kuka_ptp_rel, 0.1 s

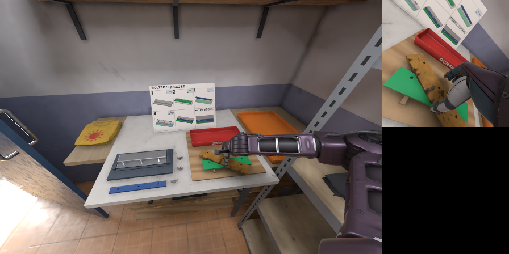R joints 100 58 -120 117 44 -60 88, 499 -226 71, -1 1 -100, 98 -18 -1, 67, tips 13 0 105, 17 79 107, 4 80 105, -11 80 102, -23 79 90. Torso joints 673. Base. Camera 136 -15 557, 78 -11 -62, -14 -99 0

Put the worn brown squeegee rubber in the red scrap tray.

PTP_REL {A1 -1.07, A2 -1.45, A3 0.57, A4 -0.59, A5 -0.38, A6 -2.69, A7 3.66}
GRIP(66.5)
SET_thumb({thumb_x 0.4, thumb_y 3.2, thumb_z 0.6})
